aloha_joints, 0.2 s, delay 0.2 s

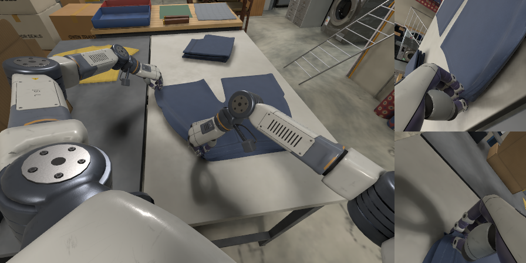R joints 75 -14 -87 68 108 -66 -71, 368 269 35, 4 15 -99, -79 61 6, 0, tips 15 35 123, 22 47 125, 3 46 125, -13 46 122, -27 49 109. L joints 69 81 -87 56 140 -46 -93, 523 677 16, 24 20 -95, -79 61 -7, 0, tips 16 -45 124, 21 -60 125, 5 -52 127, -12 -50 122, -28 -52 109. Torso joints 612. Base. Head 41 49. Camera 108 51 521, 50 44 -75, 66 -75 0
[1.202, 1.420, -1.526, 0.977, 2.443, -0.809, -1.617, 0.00, 0.016, -0.045, 0.124, 0.021, -0.060, 0.125, 0.005, -0.052, 0.127, -0.012, -0.050, 0.122, -0.028, -0.052, 0.109, 1.307, -0.242, -1.525, 1.180, 1.889, -1.150, -1.240, 0.00, 0.015, 0.035, 0.123, 0.022, 0.047, 0.125, 0.003, 0.046, 0.125, -0.013, 0.046, 0.122, -0.027, 0.049, 0.109, 0.612, 0.000, 0.000, 0.000, 0.721, 0.849]

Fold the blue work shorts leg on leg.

[1.203, 1.415, -1.527, 0.970, 2.437, -0.814, -1.614, 0.00, 0.019, -0.074, 0.108, 0.020, -0.045, 0.119, 0.005, -0.039, 0.120, -0.012, -0.051, 0.121, -0.028, -0.052, 0.109, 1.307, -0.244, -1.524, 1.176, 1.890, -1.151, -1.241, 0.00, 0.018, 0.063, 0.110, 0.018, 0.030, 0.115, 0.005, 0.038, 0.120, -0.013, 0.046, 0.122, -0.028, 0.049, 0.109, 0.612, 0.000, 0.000, 0.000, 0.720, 0.849]
